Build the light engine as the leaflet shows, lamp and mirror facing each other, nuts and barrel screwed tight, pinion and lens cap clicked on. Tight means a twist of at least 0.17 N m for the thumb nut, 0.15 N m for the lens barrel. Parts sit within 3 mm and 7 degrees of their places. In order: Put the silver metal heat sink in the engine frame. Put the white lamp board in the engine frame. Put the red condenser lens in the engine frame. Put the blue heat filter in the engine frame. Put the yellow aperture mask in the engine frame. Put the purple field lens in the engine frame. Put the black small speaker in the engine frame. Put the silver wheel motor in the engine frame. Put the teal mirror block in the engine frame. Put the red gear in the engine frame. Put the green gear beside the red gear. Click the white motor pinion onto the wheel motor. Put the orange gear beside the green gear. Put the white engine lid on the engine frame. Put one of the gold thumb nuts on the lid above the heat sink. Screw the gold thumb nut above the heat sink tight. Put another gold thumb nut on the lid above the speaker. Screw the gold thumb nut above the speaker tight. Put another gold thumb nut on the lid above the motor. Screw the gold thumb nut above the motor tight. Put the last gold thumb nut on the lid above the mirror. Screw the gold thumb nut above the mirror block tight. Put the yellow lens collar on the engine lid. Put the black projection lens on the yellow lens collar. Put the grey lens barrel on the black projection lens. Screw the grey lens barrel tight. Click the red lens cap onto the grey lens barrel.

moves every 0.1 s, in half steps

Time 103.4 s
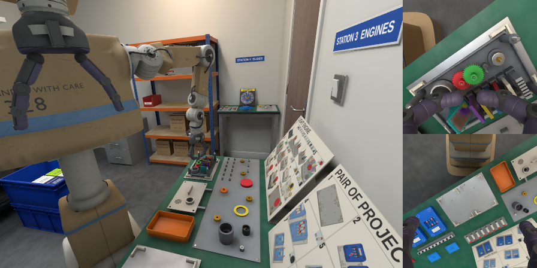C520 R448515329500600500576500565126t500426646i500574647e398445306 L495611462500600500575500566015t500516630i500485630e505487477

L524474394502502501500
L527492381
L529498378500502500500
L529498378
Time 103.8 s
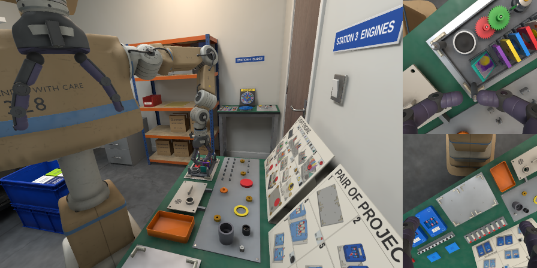C520 R448516329500600500576500565126t500426646i500574647e399445306 L501608439500600500576500565015t500516630i500484630e510493472

L528498383500502500500
L528496383
L527496384501502498500
L528498380
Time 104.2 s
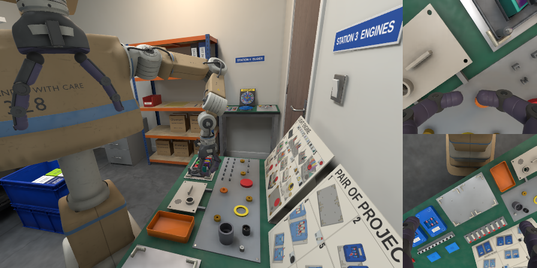C520 R448515329500600500576500565126t500426646i500574647e398445306 L507608414500600499576500565015t500516630i500484630e519507458

L525498383503502500500
L527496381
L527496384500502500500
L527498381e513514388
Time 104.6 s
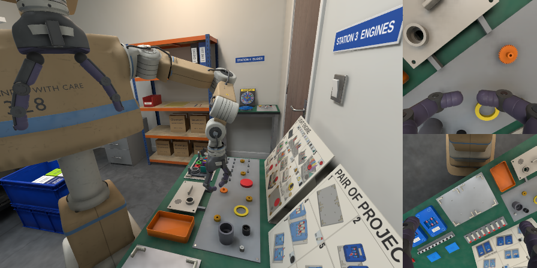C520 R448515329500600500576500565126t500426646i500574647e398445306 L514608389499600500577500564015t500516630i500484630e524516436

L527498381500502497500e508500381
L529496381500504497500e500498382
L527496381e490492382
L526500386e480492381
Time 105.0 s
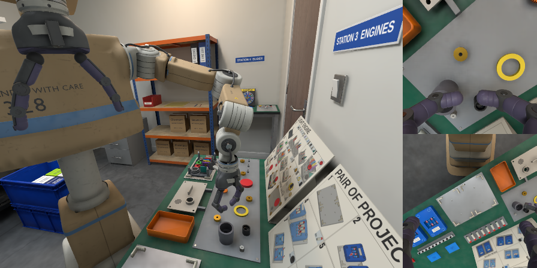C520 R448516329500600500576500565126t500426646i500574647e398445307 L520609365499600501578500562015t500516630i500484630e524516412

L527506390500502497500e467496384
L521526416
L512548442
L506556471
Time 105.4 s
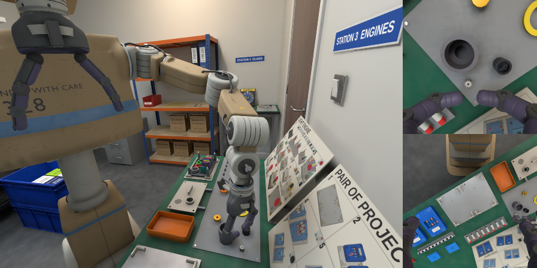C520 R448515329500600500576500565126t500426646i500574647e399445307 L525614346499600501579500561015t500516630i500484630e516518391

L501550493
L499532502
L497514503
hold
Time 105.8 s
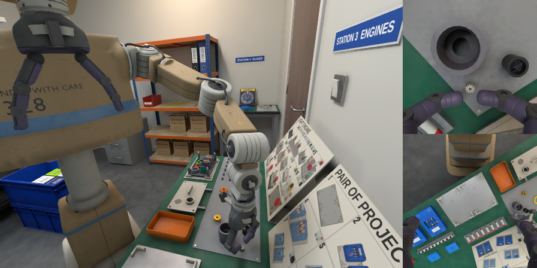C520 R448515329500600500576500565126t500426646i500574647e399445307 L526622344500600501579500561015t500516630i500484630e512522387

hold
hold
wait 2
L495496503
hold
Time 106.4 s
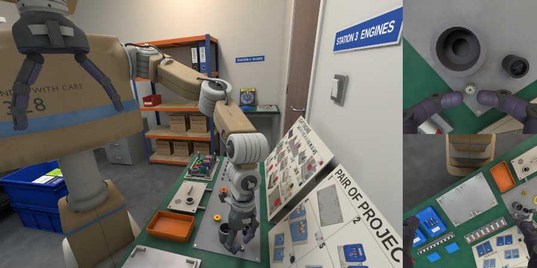C520 R448515329500600500576500565126t500426646i500574647e399445307 L526622344500600500579499561015t500516630i500484630e512522387

hold
hold
L497506503
L497514503500502500500
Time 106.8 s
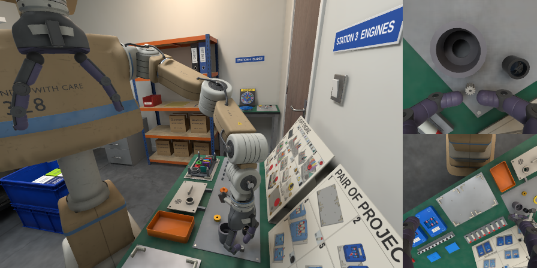C520 R448515329500600500576500565126t500426646i500574647e399445307 L526623345500600500579499561015t500516630i500484630e512523387

L496518502
L496516499
L496510502
hold
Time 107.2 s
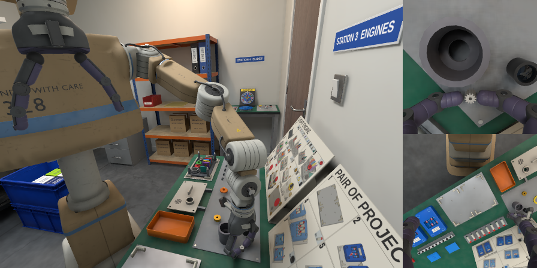C520 R448515329500600500576500565126t500426646i500574647e399445307 L525627345500600501579500561015t500516630i500484630e510525385

hold
hold
Lt500495500i500505500
hold
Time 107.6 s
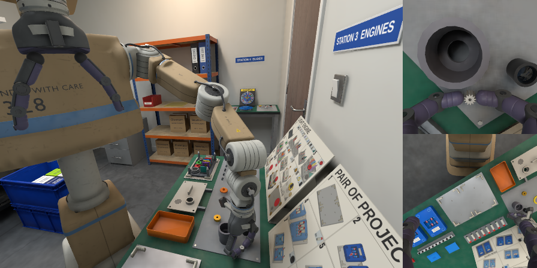C520 R448515329500600500576500565126t500426646i500574647e399445307 L526627345500600500579500561010t500514630i500486631e510525386

Lt500495500i500505500
Lt500501500i500501500
Lt500498498i500505497
Lt500495496i500510493
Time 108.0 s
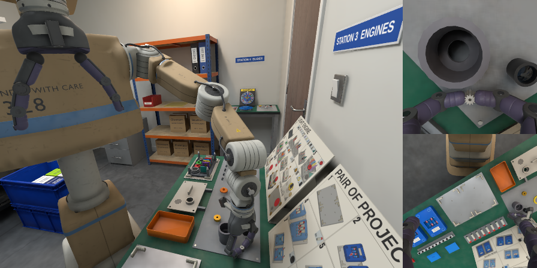C520 R448515329500600500576500565126t500426646i500574647e399445307 L526627345500600500579500561007t500512629i500489630e510525386

Lt500492495i500513492
hold
L496484502t500492496i500512494
L496464502
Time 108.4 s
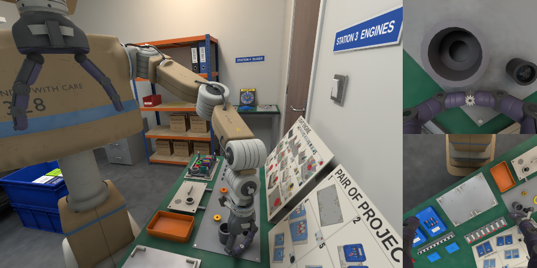C520 R448516329500600500576500565126t500426646i500574647e399445307 L525625345500600500579499561005t500511629i500489630e510524386

L496442505
L494422513
L490420536
L483438570
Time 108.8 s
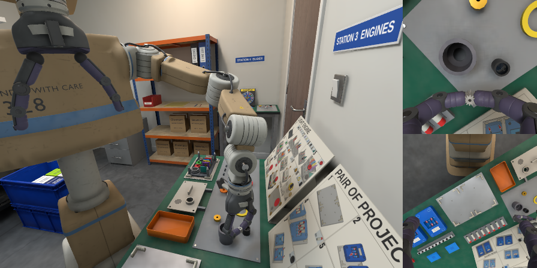C520 R448515329500600500576500565126t500426646i500574647e399445307 L524611349501600500579499561005t500511629i500489630e519517395

L476464597
L473482616
L472494620
L472498620
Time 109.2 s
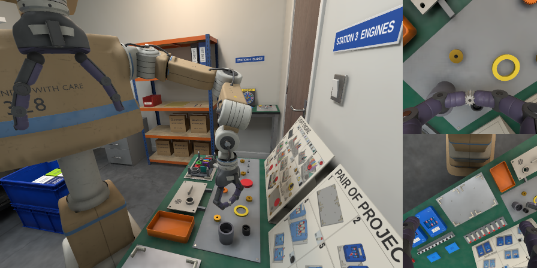C520 R448515329500600500576500565126t500426646i500574647e398445307 L519608373501600500579499561005t500511629i500489630e525515417

L469500620
L471498619
L472498620
L474498622
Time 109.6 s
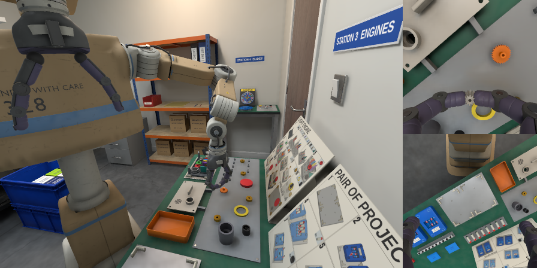C520 R448515329500600500576500565126t500426646i500574647e398445306 L514608398501600500579499561005t500511629i500489630e524513440

L472498620499502502500
L471496619
L471496619
L472498617
